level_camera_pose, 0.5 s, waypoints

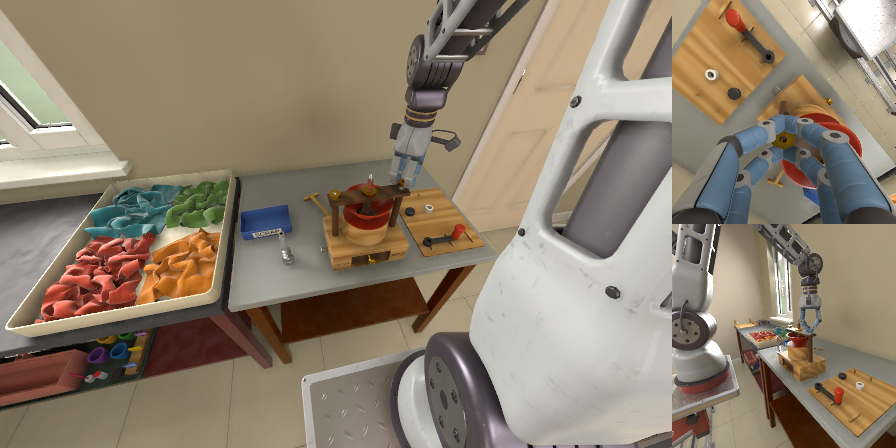R 169 350 472, 0 100 0, -51 0 -86, 0, tips 20 -3 144, 18 3 144, -18 2 144, -18 -4 145. Camera 583, 0 73 68, 100 0 0
R542587368500600500449500414000t500500500i500500500m500500500r500500500

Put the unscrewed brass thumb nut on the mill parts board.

R543583368500600500447500415000t499508495i500484492m500485492r500517490
